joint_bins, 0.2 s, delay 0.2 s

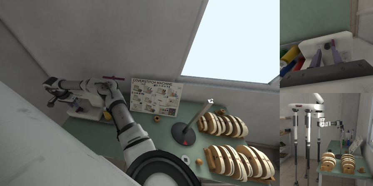R joints -51 92 -99 58 -87 84 -90, 371 657 919, 5 2 -100, -32 95 0, 34. Torso joints 687. Base. Head 29 46. Camera 241 39 1480, 61 33 -72, 48 -88 0

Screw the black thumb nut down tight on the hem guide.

127 130 129 134 129 130 134 101 128 128 128 128 128 128
